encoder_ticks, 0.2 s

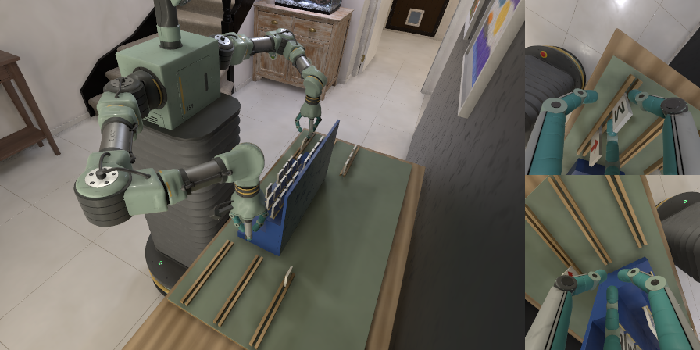R joints 91 53 -93 115 -126 105 89, 459 -262 148, 5 -1 -100, -50 87 -3, 19, tips 0 -18 146, 16 9 147, -15 8 146. L joints 69 78 -87 117 -130 91 74, 371 420 49, 1 1 -100, 49 87 1, 51, tips 0 34 146, 28 -16 146, -29 -17 146. Torso joints 371. Base. Camera 704 -700 804, -33 67 -67, 88 48 4
3081,2651,991,3351,609,3238,3058,19,0,-18,146,16,9,147,-15,8,146,2838,2935,1053,3375,572,3079,2895,51,0,34,146,28,-16,146,-29,-17,146,371,0,0,2048

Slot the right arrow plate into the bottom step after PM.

3081,2651,991,3351,609,3238,3058,20,0,-17,146,16,9,147,-15,8,146,2844,2930,1055,3367,575,3086,2881,52,0,35,146,29,-17,146,-30,-17,146,371,0,0,2048
